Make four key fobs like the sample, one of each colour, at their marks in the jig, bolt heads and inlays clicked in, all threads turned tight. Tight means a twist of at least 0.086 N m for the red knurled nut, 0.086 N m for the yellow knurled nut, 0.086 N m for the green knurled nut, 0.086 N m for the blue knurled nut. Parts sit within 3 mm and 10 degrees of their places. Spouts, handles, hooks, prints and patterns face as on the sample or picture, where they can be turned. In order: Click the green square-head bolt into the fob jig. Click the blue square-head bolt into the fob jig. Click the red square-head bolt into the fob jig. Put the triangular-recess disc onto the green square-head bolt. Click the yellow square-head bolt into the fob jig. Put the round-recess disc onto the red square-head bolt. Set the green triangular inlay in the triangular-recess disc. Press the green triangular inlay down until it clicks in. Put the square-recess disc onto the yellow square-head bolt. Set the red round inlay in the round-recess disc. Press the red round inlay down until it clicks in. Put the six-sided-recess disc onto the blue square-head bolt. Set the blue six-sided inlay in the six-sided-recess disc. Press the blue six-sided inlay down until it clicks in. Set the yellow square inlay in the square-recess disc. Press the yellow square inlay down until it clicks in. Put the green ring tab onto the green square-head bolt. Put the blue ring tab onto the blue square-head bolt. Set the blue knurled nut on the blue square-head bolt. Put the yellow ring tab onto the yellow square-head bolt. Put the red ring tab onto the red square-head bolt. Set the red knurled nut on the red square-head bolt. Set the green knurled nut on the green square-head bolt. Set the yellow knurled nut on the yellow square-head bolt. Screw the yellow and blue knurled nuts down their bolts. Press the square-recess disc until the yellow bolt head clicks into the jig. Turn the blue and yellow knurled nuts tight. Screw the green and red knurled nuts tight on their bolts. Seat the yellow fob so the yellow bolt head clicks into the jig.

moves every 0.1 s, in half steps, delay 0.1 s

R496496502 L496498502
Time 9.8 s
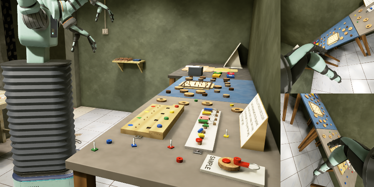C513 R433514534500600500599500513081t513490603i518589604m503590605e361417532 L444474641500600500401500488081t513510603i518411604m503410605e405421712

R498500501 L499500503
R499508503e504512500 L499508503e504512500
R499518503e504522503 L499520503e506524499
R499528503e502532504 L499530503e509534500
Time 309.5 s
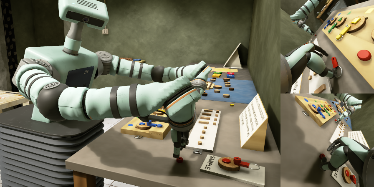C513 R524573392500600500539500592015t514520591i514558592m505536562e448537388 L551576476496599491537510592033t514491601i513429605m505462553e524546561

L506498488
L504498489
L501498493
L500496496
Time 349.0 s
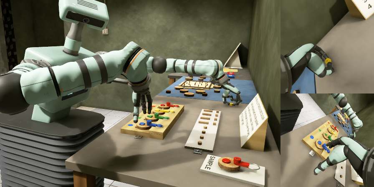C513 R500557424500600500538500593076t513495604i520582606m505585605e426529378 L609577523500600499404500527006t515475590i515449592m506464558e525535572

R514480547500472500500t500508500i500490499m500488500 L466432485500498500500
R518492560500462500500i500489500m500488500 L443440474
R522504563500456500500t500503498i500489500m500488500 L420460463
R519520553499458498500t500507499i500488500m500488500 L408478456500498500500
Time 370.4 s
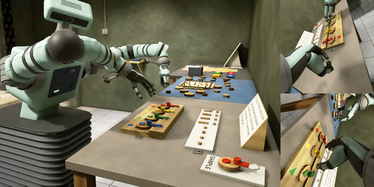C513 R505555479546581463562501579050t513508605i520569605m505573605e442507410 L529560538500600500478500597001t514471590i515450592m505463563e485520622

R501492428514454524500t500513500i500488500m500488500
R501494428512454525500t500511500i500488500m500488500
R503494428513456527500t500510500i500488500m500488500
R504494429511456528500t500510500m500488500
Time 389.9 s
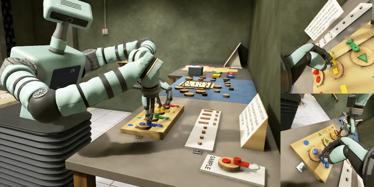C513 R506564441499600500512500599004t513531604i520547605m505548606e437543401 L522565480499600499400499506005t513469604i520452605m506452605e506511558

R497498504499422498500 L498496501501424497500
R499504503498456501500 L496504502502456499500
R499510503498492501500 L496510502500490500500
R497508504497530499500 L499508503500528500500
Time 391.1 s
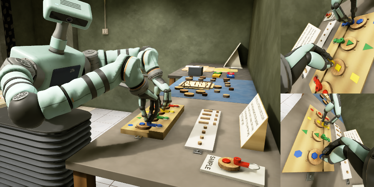C513 R506566441499600499590501544004t513531604i520547605m505548605e426543394 L521566480500600501447499585003t513469604i520452606m505456603e508524574

R496502502502610499500 L503502501498606501500m501491504
R498502501502612499500 L503502501498606501500m501491504
R499502503500612500500 L502502499498608501500m501490505
R499502503499610498500m500501502 L502502499498608501500t500499500i500499500m501493503
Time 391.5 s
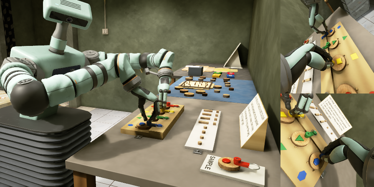C513 R506566441499600500596501473004t513531604i520548605m505547604e429536395 L522566481500600501513499599003t513470604i520453605m505455604e508530574

R499502503499608498500 L501502497498604501500t500494499i500501500m500499501
R498500501499596498500 L501502497498594501500t501489497i499504499m500502500
R497500499499580498500m501503502 L499500498500578500500t501488495i499505498m500504499
R497492499501548497500 L496492497499546498500t500491497i499504499m500502500
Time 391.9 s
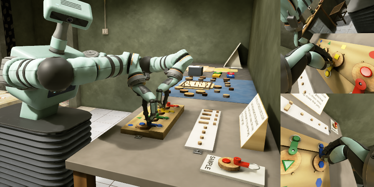C513 R506566442500600500552500414003t513531604i520548605m505545604e442523405 L522566480500600500576500565000t514466604i520454605m505456603e508534558

R496484500502512499500m501505502 L496486497499510498500t500494498i500503499
R496486502500470500500 L497486499500472500500t500498499i500502499m500498501
R496492502500436500500m499500499 L496492502500440500500t500501500i500501500m500498501
R496498502500412500500e455588448 L497496504500416500500m500498501e508500576
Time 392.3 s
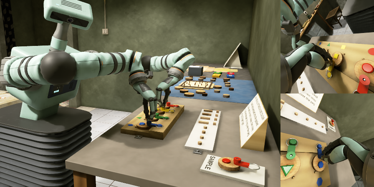C513 R506564441500600500555500416005t513531604i520547605m506550606e444518407 L522565480500600501574500568000t513465603i520453605m505456604e508533555

R496498502500398500500 L499496503499402498500t500501501m500498501
R496498497500392500500m500499500 L498498501499396498500t500504501i500499500m500497501
R496498497501390497500 L496498502498394501500
R497498499501390497500e459558480 L496498502498394501500
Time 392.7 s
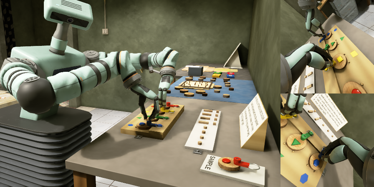C513 R506564441499600500599501488004t513531604i520547605m505548605e429538395 L522565480500600501498499600002t513468604i520453605m505453605e508527574

R500498500502390499500 L496496500497396499500
R502498499500390500500 L498496501497396499500
R500498500500390500500 L500496500500394500500
R500498500500390500500 L499498498500394500500
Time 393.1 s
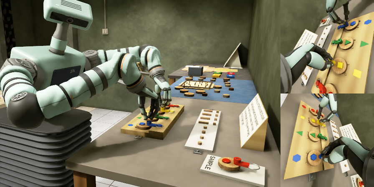C513 R506564441499600500575501566004t513531604i520547605m505548605e428545395 L522565480500600500427499569004t513469604i520453605m505452605e508516571

R500496500501390497500 L497498499500394500500
R499498503500390500500 L498496501500394500500
R497498504500392500500 L498494501502396499500
R497496504499404498500 L498496501502406499500
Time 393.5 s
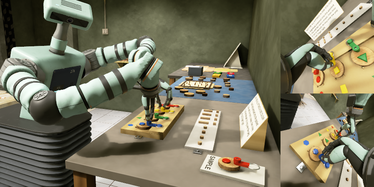C513 R506565441500600500512500599004t513531604i520547605m505548605e437544401 L522565480499600499400499506004t513469604i520453605m505452605e505508558

R499496503497422499500 L498496501502424499500
R499496503497454499500 L498494501502456499500
L498496501500484500500
hold
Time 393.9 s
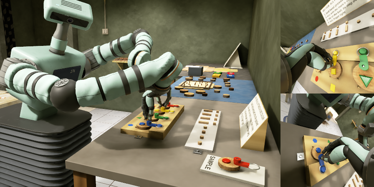C513 R507565441501600500466500594004t513531604i520547605m505548605e447538411 L522564480500600500408500461004t513469604i520453605m505452605e499500543

hold
R497486504 L497486504
R497478504 L497478504
R495482504 L497484504
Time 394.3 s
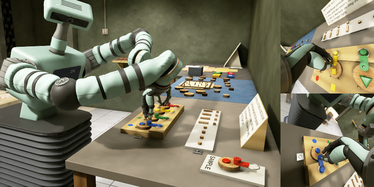C513 R507563441501600500466500594004t513531604i520547605m505548605e447537411 L522563480500600500408500461004t513469604i520453605m505452605e499500543

hold
R498498501
hold
hold
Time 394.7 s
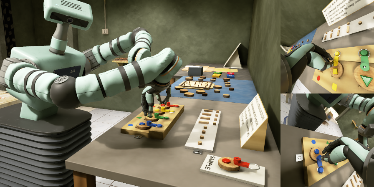C513 R506562441501600500466500594004t513531604i520547605m505548605e447536411 L522562480500600500408500461004t513469604i520453605m505452605e498499544

L497496504
R496490502500502500500 L497490504500504500500t500506500i500494500m500494500
R497478499500506500500e505496506 L499480503499510498500t500510500i500489500m500489500
R493472490500514500500e497504499 L498480501499522498500
R486474480500528500500 L496486502500538500500
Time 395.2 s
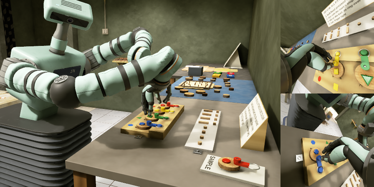C513 R506560441501600500468500595004t513531604i520547605m505548605e447536410 L522560480500600500407500464014t513474604i520448605m505447605e499498545

R481482469500538500500 L495494504500550500500
R480490463500544500500 L495496503500556500500
R480496463500542500500 L496498502500558500500
R481500465500538500500 L497502504500560500500
